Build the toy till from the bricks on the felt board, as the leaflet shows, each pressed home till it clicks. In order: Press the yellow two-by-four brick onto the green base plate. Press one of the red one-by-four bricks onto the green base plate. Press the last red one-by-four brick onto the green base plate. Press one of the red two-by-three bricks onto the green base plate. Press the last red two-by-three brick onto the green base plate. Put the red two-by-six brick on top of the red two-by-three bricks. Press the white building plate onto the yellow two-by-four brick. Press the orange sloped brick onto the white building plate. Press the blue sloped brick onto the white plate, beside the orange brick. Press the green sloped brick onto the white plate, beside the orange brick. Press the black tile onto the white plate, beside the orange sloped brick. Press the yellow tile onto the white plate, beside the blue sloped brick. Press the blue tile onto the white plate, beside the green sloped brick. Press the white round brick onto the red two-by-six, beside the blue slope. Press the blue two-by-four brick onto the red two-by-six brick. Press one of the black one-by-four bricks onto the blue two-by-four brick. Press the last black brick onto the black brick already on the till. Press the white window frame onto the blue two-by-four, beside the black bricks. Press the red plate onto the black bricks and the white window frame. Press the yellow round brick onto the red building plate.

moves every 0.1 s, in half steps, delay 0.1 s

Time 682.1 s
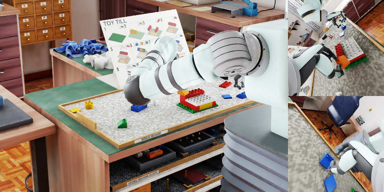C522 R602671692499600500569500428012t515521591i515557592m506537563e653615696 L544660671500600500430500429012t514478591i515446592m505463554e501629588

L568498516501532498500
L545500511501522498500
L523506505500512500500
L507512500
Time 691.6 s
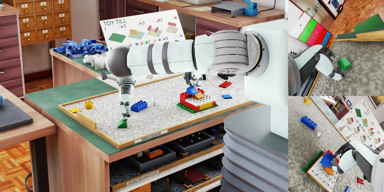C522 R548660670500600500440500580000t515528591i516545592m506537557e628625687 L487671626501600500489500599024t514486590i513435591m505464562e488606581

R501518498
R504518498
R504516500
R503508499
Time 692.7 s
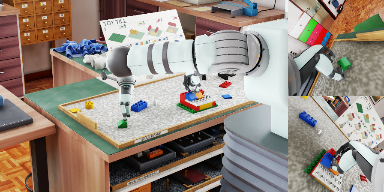C522 R548665670500600500441500581000t515528591i516545592m506537557e628628685 L487671626501600500489500599024t514486590i513435591m505464562e488606581

R503496499 L504498500
R504496500
L504496500
hold
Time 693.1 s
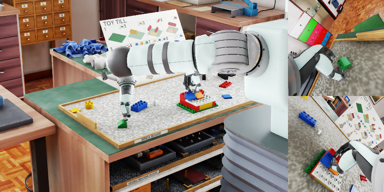C522 R548665671500600500441500581000t516528591i516545592m506537556e629627686 L487672626501600500489500599024t514486590i513435591m505464562e488606581

hold
R505498503501494503500
R507498507500488504500
R506498506498490503500
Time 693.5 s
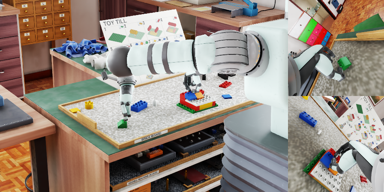C522 R549665671498600500438499578000t516528591i516545592m506537556e631627687 L487672626501600500489500599024t514486590i513435591m505464562e488606581

R505500503
R503502499
R502502497
hold
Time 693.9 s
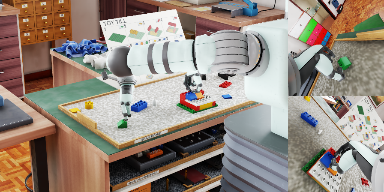C522 R549665672498600499436499577000t516528591i516545592m506537556e632627687 L487671626501600500489500599024t514486590i513435591m505464562e488606581

hold
R503498499
hold
Rt500503499i500498499
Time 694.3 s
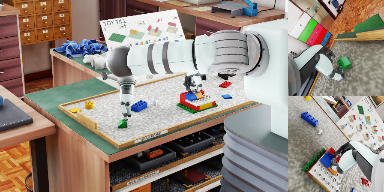C522 R549666672498600499436499577000t516528591i516545592m506537556e632628687 L487671626501600500489500599024t514486590i513435591m505464562e488606581

Rt500501500i500499500
R501496498t500499500i500501500
Rt500498500i500502500
Rt500497500i500503500
R503496499t499494501i499508500m500500503
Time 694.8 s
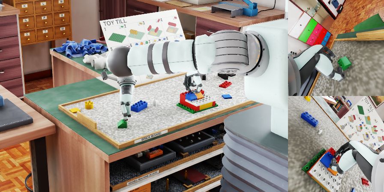C522 R549666672498600499436499577002t516527591i516547592m506537556e632628687 L487671626501600500489500599024t514486590i513435591m505464562e488606581

R503494499t499496500i499508500m500500504
R503488499t499499500m500500505
R501486498502502501500
R490488496513502506500m499500503
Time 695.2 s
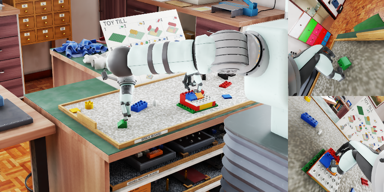C522 R549664672498600500437499577009t515524591i515555592m506537561e632627687 L487671626501600500489500599024t514486590i513435591m505464562e488606581

R480492495520500510500
R486500496514500508500
R497506498
R503514499502500501500
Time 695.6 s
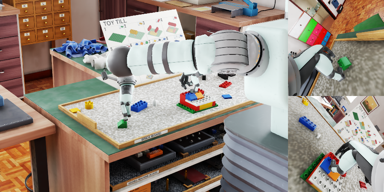C522 R545664671493599509437488577009t515524591i515555592m505536562e629628685 L487672626501600500489500599024t514486590i513435591m505464562e488606581

R503518499
R503520499
R503522502
R502520504
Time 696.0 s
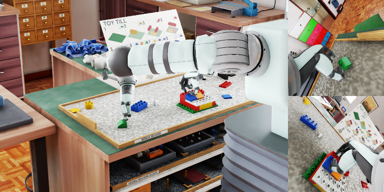C522 R545667671492599510437487577006t515527587i515555592m505536562e629629685 L487671626501600500489500599024t514486590i513435591m505464562e488606581

R501514506t499496504
R501494506t499495506
R501478506t498494507e496486507
R501478503t498494505
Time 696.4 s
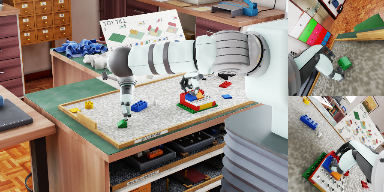C522 R545665672493599509437488577009t515524591i515555592m505536562e629629685 L487672626501600500489500599024t514486590i513435591m505464562e488606581

Rt499498502
Rt500501499
hold
Rt501502498
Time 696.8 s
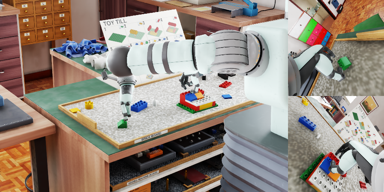C522 R545664671492599510437488577010t514523592i515555592m505536562e629628686 L487671626501600500489500599024t514486590i513435591m505464562e488606581

hold
hold
R502498501
hold
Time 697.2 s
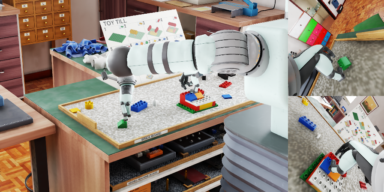C522 R545664672493599510437488577009t515524590i515555592m505536562e629628686 L487672626501600500489500599024t514486590i513435591m505464562e488606581

hold
R506494499
R507490500
R507496500
R504506500
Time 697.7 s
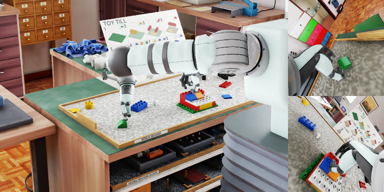C522 R546663672493599510437488577009t515524590i515555592m505536562e630628686 L487671626501600500489500599024t514486590i513435591m505464562e488606581

R503514499
R503516499
R503518499
R502522501
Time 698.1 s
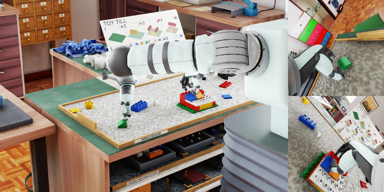C522 R546666672492599510437488577008t514525588i515555592m505536562e630629685 L487671626501600500489500599024t514486590i513435591m505464562e488606581

R499520502
R499512502
R498494503t502497506
R498478503
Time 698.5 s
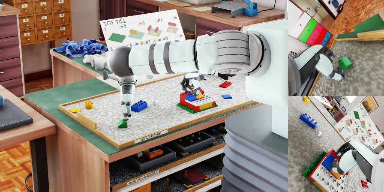C522 R547667671493599510437488577007t513526586i515555592m505536562e630629685 L487671626501600500489500599024t514486590i513435591m505464562e489606581

R502480501t503497505
R504488498t501499502
Rt500501499
hold
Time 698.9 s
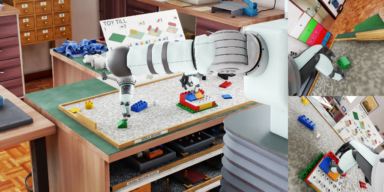C522 R546664672493599510437488577010t515522592i515555592m505536562e630629685 L487672626501600500489500599024t514486590i513435591m505464562e488606581

hold
hold
R498496499499500502500
R497496498
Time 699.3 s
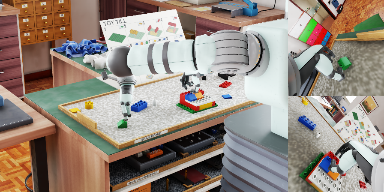C522 R546664672492599510437488577009t515524591i515555592m505536562e630629685 L487671626501600500489500599024t514486590i513435591m505464562e488606581

R499500497
R502508497
R503514499
R503516499
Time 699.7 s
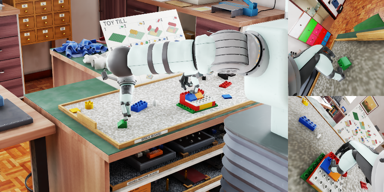C522 R545665671492599509437488577009t515524591i515555592m505536562e630629685 L487671626501600500489500599024t514486590i513435591m505464562e488606581

R503518499e502500501
R502520501
R500516504t500497504
R500512504
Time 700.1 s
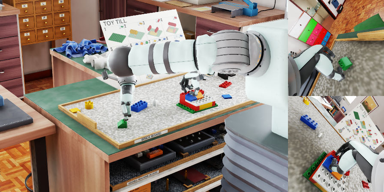C522 R546667671491599509437487577006t515527586i515555592m505536562e630629685 L488671626501600500489500599024t514486590i513435591m505464562e489606581

R500494504t499496507
R500476504t499495507
R501478503
Rt500498501
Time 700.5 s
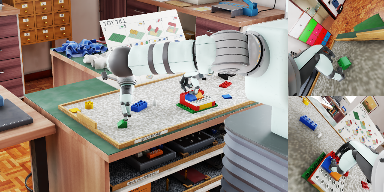C522 R545665672492599509437488577009t514524591i515555592m505536562e630629685 L487672626501600500489500599024t514486590i513435591m505464562e488606581

Rt500501499
Rt501502498
hold
Rt500501499
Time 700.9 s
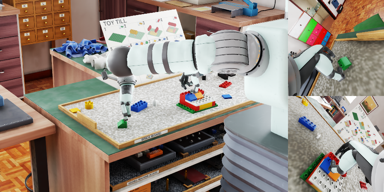C522 R545664671492599509437488577010t515523591i515555592m505536562e630628685 L487671626501600500489500599024t514486590i513435591m505464562e488606581

R500500500
R501504498
R503510499
R503514499
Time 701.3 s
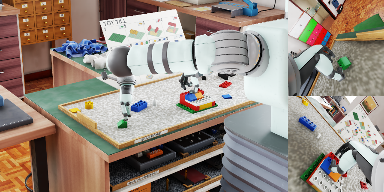C522 R545665672492599509437488577009t514524591i515555592m505536562e630629685 L487671626501600500489500599024t514486590i513435591m505464562e488606581

R503516499
R503520499
R501520503499500497500
R500516504t500496505
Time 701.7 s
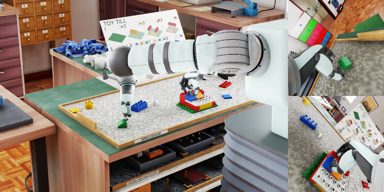C522 R546667671492599509437488577006t514527586i515555592m505536562e630630685 L488671626501600500489500599024t514486590i513435591m505464562e489606581

R500502504t500495507
R500482504
R501476503t500494507e496486507
R503484499502500501500
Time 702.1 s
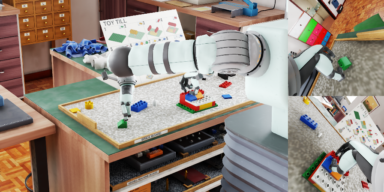C522 R545665672493599508437489577009t514524591i515555592m505536562e629628685 L487672626501600500489500599024t514486590i513435591m505464562e488606581

Rt500500499
Rt500502498
hold
Rt500502499
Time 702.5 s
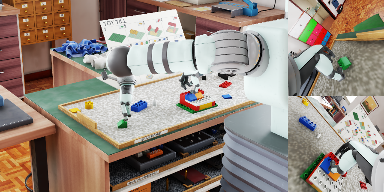C522 R545664671492599509437488577011t514522592i515555592m505536562e629628686 L487671626501600500489500599024t514486590i513435591m505464562e488606581

R500498500
R500502500
R502506501
R503512499
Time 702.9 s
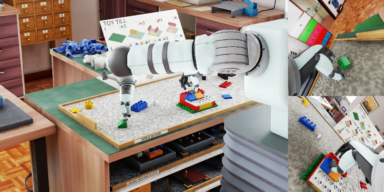C522 R545665672492599509437488577009t514524591i515555592m505536562e629628685 L487672626501600500489500599024t514486590i513435591m505464562e488606581

R503516499
R503518499
R502520501
R499518502t501497504
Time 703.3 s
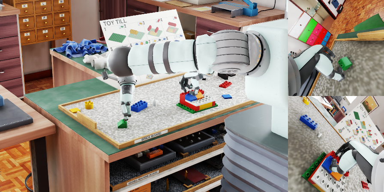C522 R546667671492599509437488577006t514527587i515555592m505536562e630629685 L488671626501600500489500599024t514486590i513435591m505464562e489606581

R498512503
R500494504t501495506
R500478504t501495507
R500480500
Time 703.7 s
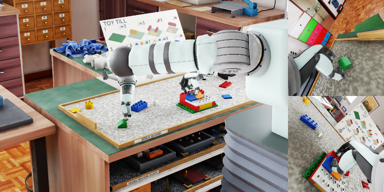C522 R545666671492599509437488577007t515526588i515555592m505536562e630629685 L487671626501600500489500599024t514486590i513435591m505464562e489606581

Rt500499501
R505492496t500501499
Rt500502498
hold
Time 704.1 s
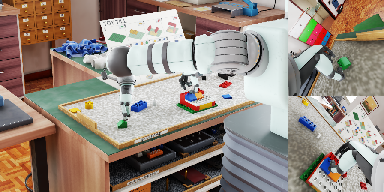C522 R545664672492599509437488577010t515522592i515555592m505536562e629629685 L487671626501600500489500599024t514486590i513435591m505464562e488606581

hold
R502504501
R503508499
R504512498
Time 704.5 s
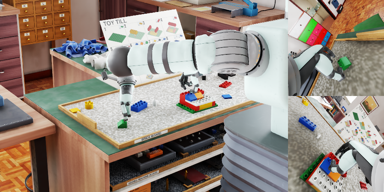C522 R545665672492599509437488577009t515524591i515555592m505536562e629629685 L487671626501600500489500599024t514486590i513435591m505464562e488606581

R503516499
R503518499
R502520501
R500518504
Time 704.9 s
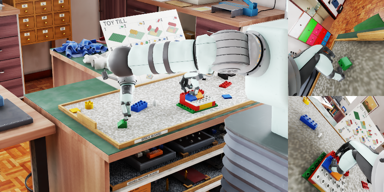C522 R546667671492599509437488577007t515526587i515555592m505536562e630630684 L487671626501600500489500599024t514486590i513435591m505464562e488606581

R500512504t500496506e499498502
R500494504e497492505
R500478504t499495507e494490506
R501480503t499495505
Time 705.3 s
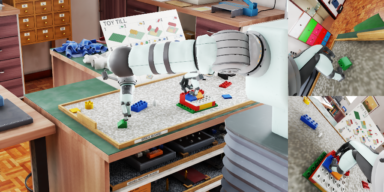C522 R545666671492599509437488577008t515525590i515555592m505536562e630629685 L487672626501600500489500599024t514486590i513435591m505464562e488606581

Rt499498502
R505492496502500501500t500501499
Rt500502498
hold
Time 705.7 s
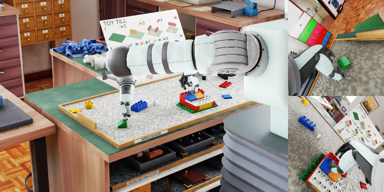C522 R545664672492599509437488577011t514522593i515555592m505536562e629628686 L487671626501600500489500599024t514486590i513435591m505464562e488606581

R504496493
R506494490
R507500493
R505510496
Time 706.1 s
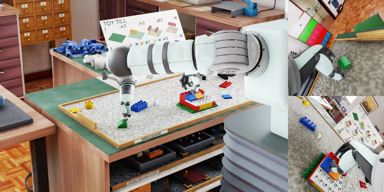C522 R546664670492599509437488577009t514523591i515555592m505536562e630629685 L487671626501600500489500599024t514486590i513435591m505464562e488606581

R503518499
R503520499
R503518499
R502520501t501500501
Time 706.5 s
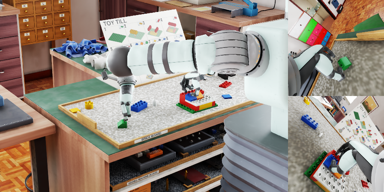C522 R546667670492599509437488577008t514525589i515555592m505536562e630630684 L487671626501600500489500599024t514486590i513435591m505464562e488606581

Rt501499502
R500510504
R500490504t501498504
R500470504i499499500
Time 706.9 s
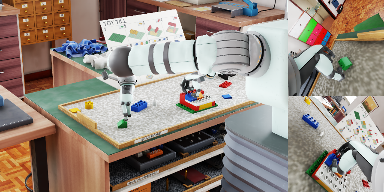C522 R546668670492599509437488577007t514525588i515555592m505536562e630631684 L487671626501600500489500599024t514486590i513435591m505464562e488606581

R502470501t501498504
Rt500500501
hold
Rt500501499
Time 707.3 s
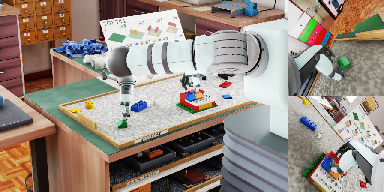C522 R546664670492599509437488577009t515523592i514555592m505536562e630630685 L487671626501600500489500599024t514486590i513435591m505464562e488606581

hold
hold
R499506502e499494502
R499514502
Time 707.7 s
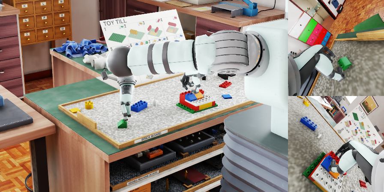C522 R546664670492599509437488577009t515524591i514555592m505536562e630629685 L487671626501600500489500599024t514486590i513435591m505464562e488606581

R503520499
R504524498
R503524499
R502524501
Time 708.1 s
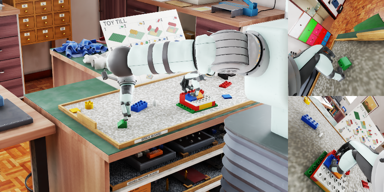C522 R546668670492599510437487577006t514526587i514555592m505536562e630630684 L487671626501600500489500599024t514486590i513435591m505464562e488606581

R502522504t501497504
Rt501496506i500500501
Rt501495506
Rt501494507
